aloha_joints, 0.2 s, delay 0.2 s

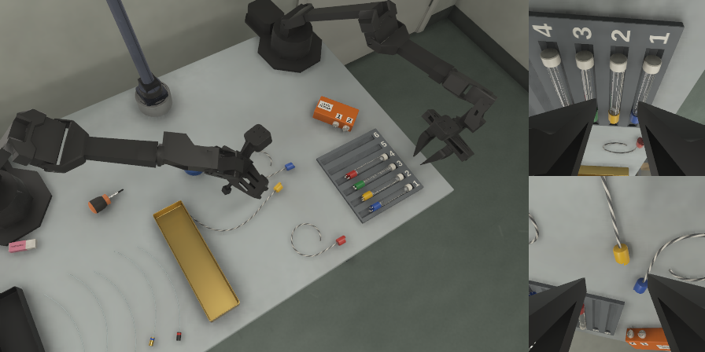R joints 52 40 58 14 52 -49, 423 57 925, 16 51 -84, -98 -4 -21, 40. L joints -8 53 36 32 99 -102, 616 439 917, -7 -54 -84, 99 -12 0, 27. Camera 738 -234 1812, -32 31 -89, 61 79 6
[-0.138, 0.924, 0.625, 0.565, 1.732, -1.777, 0.41, 0.907, 0.702, 1.006, 0.239, 0.911, -0.861, 0.61]

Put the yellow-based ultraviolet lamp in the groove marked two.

[-0.159, 0.966, 0.449, 0.582, 1.859, -1.716, 0.41, 0.907, 0.702, 1.008, 0.240, 0.910, -0.862, 0.61]
